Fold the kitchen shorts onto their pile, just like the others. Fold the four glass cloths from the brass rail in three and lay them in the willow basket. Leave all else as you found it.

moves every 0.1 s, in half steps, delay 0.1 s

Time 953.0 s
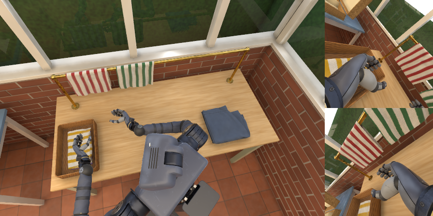C560 R433776396402517510511510599050t515514624i521579625m504579625r487580622l473582609e557781372 L392776362528518594596490473050t515485625i521421625m504421626r487420621l472418609e407765234

B500500422
B500500425
B500500430
B500500436
R498500498 B500500442
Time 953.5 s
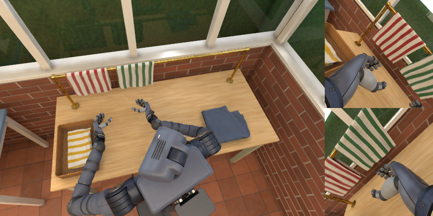C560 R472776417409517538540510591050t515514624i521579625m504579625r487580622l473582609e582781358 L424776397555518581583490446050t515485625i521421625m504421626r487420621l472418609e399765267

B500500449
B500500457
L498500498 B500500465
B500500474
R498498498 B500500483
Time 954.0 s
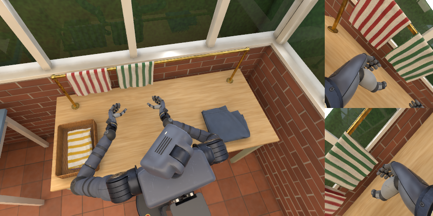C560 R494776422416517552554510584050t515514624i521579625m504579625r487580622l473582609e593782348 L443776410567518572574490434050t515485625i521421625m504421626r487420621l472418609e399765285

R496498498 L498500498 B500500492
hold
hold
hold
hold
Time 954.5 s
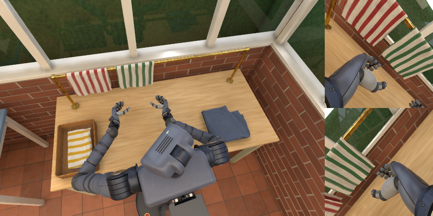C560 R496776423417517553555510583050t515514624i521579625m504579625r487580622l473582609e594782347 L445776411568518571573490433050t515485625i521421625m504421626r487420621l472418609e399765287

R499506508500500502500 L499504508500500498500
R496514517498500504500e487510490 L496510517500502496500
R491522527497498508500e476518481 L495518527501502492500e520518516
R488530536497498510500e467520478 L494524537501502488500e525522523
R487534546497498512500e457522477 L491528545498504486500e522514536
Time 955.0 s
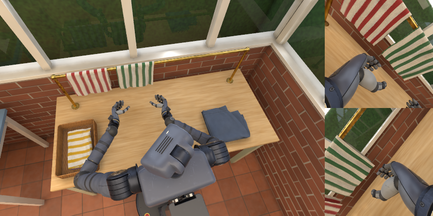C560 R493781429415512552553515583050t515514624i521579625m504579625r487580622l473582609e589785344 L443780417570513570571485431050t515485625i521421625m504421626r487420621l472418609e403768290

R486534552495498513500e447520478 L488524554500504486500e518504546
R487530556495498513500e442518483 L489522558500504486500e516500550
R487524556496498515500e447508498 L489518558500504486500
R487514558496498515500 L489512558500504486500
R489508560497498512500 L489506560499504488500
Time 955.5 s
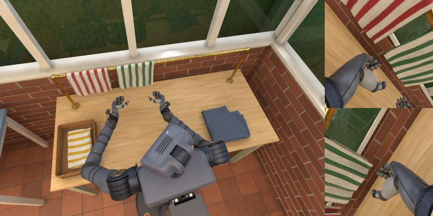C560 R489786445413503549548524584050t515514624i521579625m504579625r487580622l473582609e575787343 L441785433575503567565476428050t515485625i521421625m504421626r487420621l472418609e407767304

R489504562499498508500 L489504562499502490500
R487504560499498508500 L489502562501502492500
R489500556497498508500 L491504556499502494500
R490502548499498506500 L492502549499502494500
R492500537498498504500 L494500537500502496500
